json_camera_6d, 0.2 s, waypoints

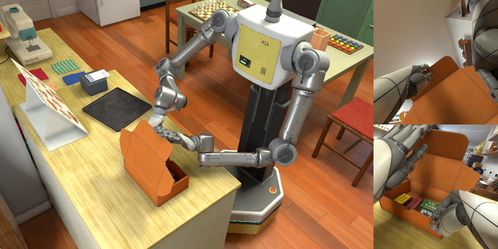R -124 105 1417, 19 91 37, -72 39 -57, 0, tips 17 43 134, 24 57 136, 6 57 135, -12 47 60. L -110 105 1264, -79 53 -31, 17 67 72, 40, tips 31 -105 101, 29 -156 104, 5 -167 110, -19 -158 104. Camera 1096, 4 -74 -67
{"right": {"position": [-0.124, 0.105, 1.417], "rotation": [0.665, 0.153, -0.731, -0.721, 0.386, -0.575], "gripper": 0.000, "thumb": [0.017, 0.043, 0.134], "index": [0.024, 0.057, 0.136], "middle": [0.006, 0.057, 0.135], "ring": [-0.012, 0.047, 0.060]}, "left": {"position": [-0.110, 0.105, 1.264], "rotation": [-0.590, -0.518, 0.620, 0.169, 0.671, 0.721], "gripper": 0.040, "thumb": [0.031, -0.105, 0.101], "index": [0.029, -0.156, 0.104], "middle": [0.005, -0.167, 0.110], "ring": [-0.019, -0.158, 0.104]}}

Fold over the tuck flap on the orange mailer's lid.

{"right": {"position": [-0.124, 0.105, 1.417], "rotation": [0.665, 0.153, -0.731, -0.721, 0.387, -0.575], "gripper": 0.000, "thumb": [0.013, 0.061, 0.127], "index": [0.023, 0.043, 0.131], "middle": [0.006, 0.052, 0.132], "ring": [-0.012, 0.047, 0.060]}, "left": {"position": [-0.109, 0.113, 1.273], "rotation": [-0.587, -0.524, 0.617, 0.215, 0.635, 0.742], "gripper": 0.038, "thumb": [0.031, -0.105, 0.100], "index": [0.029, -0.154, 0.105], "middle": [0.005, -0.162, 0.114], "ring": [-0.019, -0.157, 0.106]}}
